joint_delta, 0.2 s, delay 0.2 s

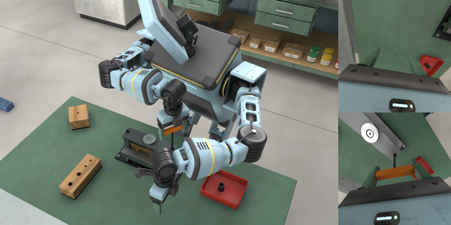R joints 131 -8 -79 85 103 -101 -150, 385 122 239, 0 -1 -100, -91 42 0, 83. L joints 126 34 -89 71 -85 98 -44, 615 256 185, 0 0 -100, -99 -17 0, 78. Torso joints 394. Base. Camera 1128 655 1212, -58 -43 -69, -60 80 0

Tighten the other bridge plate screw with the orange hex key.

R495499496504495503503490 B500500500
